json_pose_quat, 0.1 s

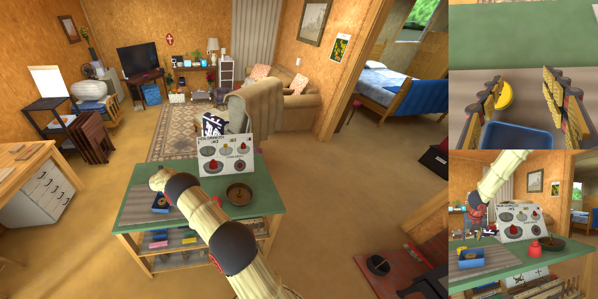R 936 154 102, 66 -20 -72, -29 -96 0, 60. Camera 60 158 1010, 70 -34 -63, -43 -90 1
{"arm": {"position": [0.936, 0.154, 0.102], "rotation": [0.054, 0.918, -0.138, 0.369], "gripper": 0.060}}

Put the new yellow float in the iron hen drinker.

{"arm": {"position": [0.941, 0.192, 0.101], "rotation": [0.052, 0.918, -0.137, 0.370]}}
